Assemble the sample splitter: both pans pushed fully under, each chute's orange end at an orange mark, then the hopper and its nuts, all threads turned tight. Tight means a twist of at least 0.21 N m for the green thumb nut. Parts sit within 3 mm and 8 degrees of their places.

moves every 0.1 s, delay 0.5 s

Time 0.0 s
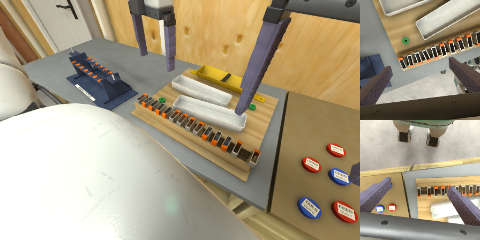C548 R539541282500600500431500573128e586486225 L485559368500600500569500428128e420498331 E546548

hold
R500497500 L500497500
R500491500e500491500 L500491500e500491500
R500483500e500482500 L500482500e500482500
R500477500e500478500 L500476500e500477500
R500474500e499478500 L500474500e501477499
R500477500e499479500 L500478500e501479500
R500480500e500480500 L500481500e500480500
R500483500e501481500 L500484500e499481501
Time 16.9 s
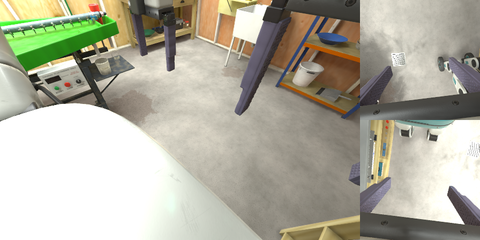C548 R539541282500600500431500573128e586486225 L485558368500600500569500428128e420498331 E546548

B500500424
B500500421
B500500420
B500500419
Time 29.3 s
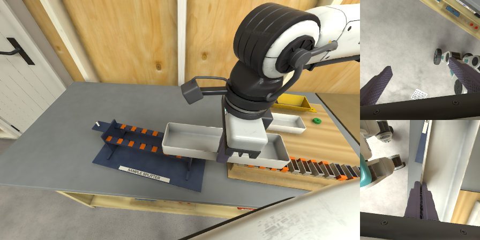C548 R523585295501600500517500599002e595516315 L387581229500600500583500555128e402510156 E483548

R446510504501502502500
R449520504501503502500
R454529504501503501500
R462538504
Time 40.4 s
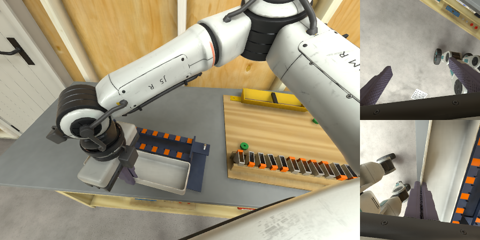C548 R467611290500600499525501597002e532523318 L387581229500600500583500555128e402510156 E483548

hold
hold
hold
R500507503503499500500
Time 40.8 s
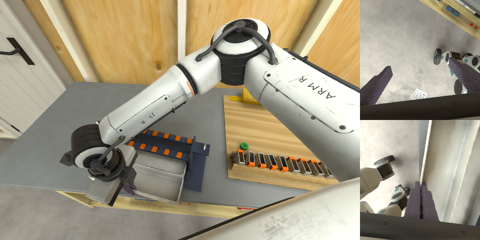C548 R465626289500600500526500597002e528530317 L387581229500600500583500555128e402510155 E483548

R500515508505499500500
R502515514504500500500e498501499
R505510520
R507505526
R507502528
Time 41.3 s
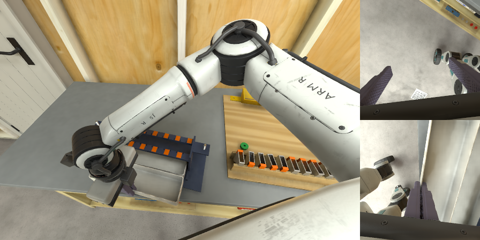C548 R465626289500600501526499597002e528530317 L387581229500600500583500555128e402510156 E483548

R507500528
R507500526
R506501521
R504502515501500500512
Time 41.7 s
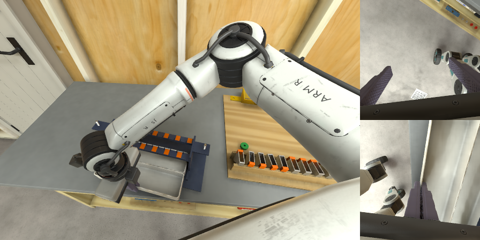C548 R466631296500600505525495597002e530531318 L387581229500600500583500555128e402510156 E483548

hold
R501502502
hold
hold
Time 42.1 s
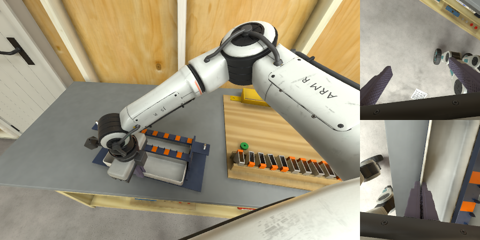C548 R470631308501600504526496597002e536531321 L387581229500600500583500555128e402510156 E483548

R499500500
hold
hold
hold
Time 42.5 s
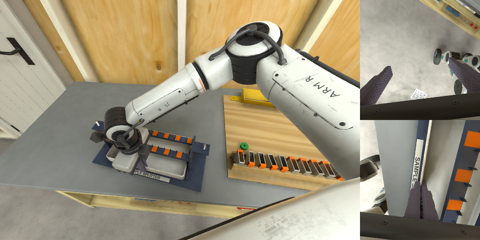C548 R470631310501600505526495597011e536532321 L387581229500600500583500555128e402510156 E483548

R500483499
R501466499
R504455501
R508452501500499501500
R516452503
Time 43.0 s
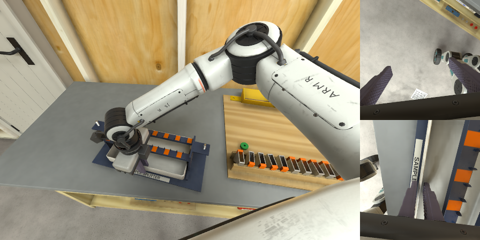C548 R470632310501600505526495597014e536532321 L387581229500600500583500555128e402510156 E483548

R526457504499499501540
R535466505499499501540
R543476506499499501540e549484500
R548486507499499501540e554490498
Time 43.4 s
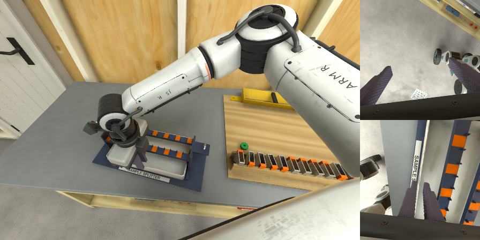C548 R472614311499600506525495597014e542521321 L387581229500600500583500555128e402510156 E483548

R550494507499499502535e556498495
R551502507
R551506507500499501500
R550508507500499502500
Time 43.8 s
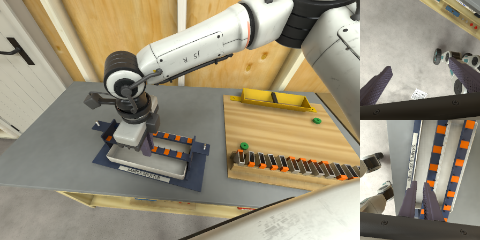C548 R484599312497600505524496597023e561512321 L387581229500600500583500555128e402510156 E483548

R550509507500499502500
R550511506499499501500
R550511505499498501500e551518469
R551510504500498501500e550518462
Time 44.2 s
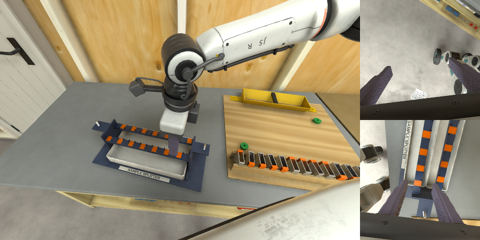C548 R506597315494600504522497597054e586514318 L387581229500600500583500555128e402510156 E483548

R551510503500499502500e547520456
R550510501500499502500e541525453
R550510499500499501500
R550511494499499501500
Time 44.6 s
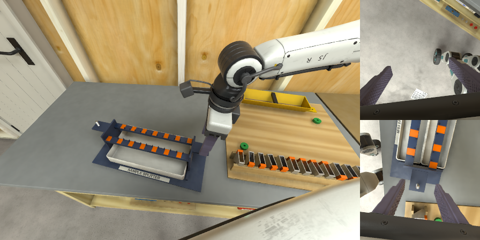C548 R531602318490599503520499598068e611522306 L387581229500600500583500555128e402510155 E483548

R548511490500499502500
R544514487
R537519487500499501500
R523525491
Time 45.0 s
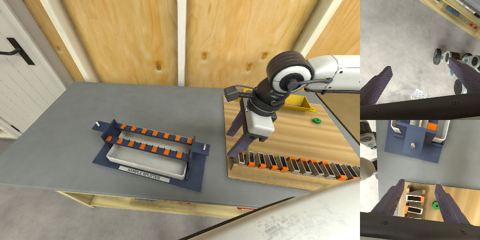C548 R550606319486599504518499598068e630533284 L387581229500600500583500555128e402510156 E483548

R511527496e501504489
R504517499e499502500
Re500501500
R500500500
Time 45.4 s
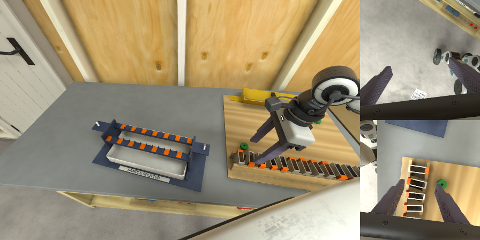C548 R571612314483598503517500599068e638545259 L387581229500600500583500555128e402510156 E483548

hold
R500500500500500500460
R500500500500500500460
R500500500500500500460
